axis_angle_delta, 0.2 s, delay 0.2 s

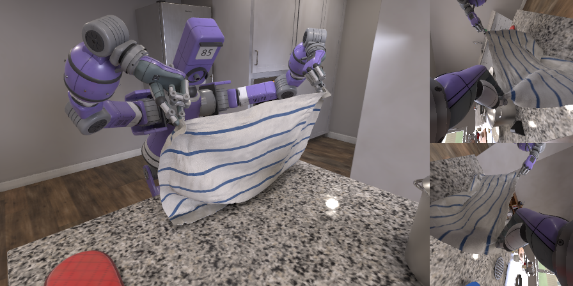R 572 -328 334, 56 -6 -82, 10 100 -1, 0, tips 15 40 125, 16 53 126, 7 45 63, -10 43 56. L 574 231 335, 56 6 -82, -10 100 0, 0, tips 15 -39 125, 16 -53 126, 6 -45 63, -10 -43 56. Camera 1047 -598 476, -74 57 -34, 62 79 -2

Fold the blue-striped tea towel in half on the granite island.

right position: 0.6 -0.3 6.6; rotation: -0.10 -0.98 -0.20 6.2; thumb: 0.2 1.8 -0.7; index: 0.4 -1.9 -0.7; middle: 0.0 0.0 0.0; ring: 0.0 -0.1 0.1
left position: 0.6 -0.3 6.6; rotation: 0.13 -0.97 0.19 6.6; thumb: 0.2 -2.2 -0.9; index: 0.4 2.2 -0.9; middle: 0.0 0.0 0.0; ring: 0.0 0.1 0.0
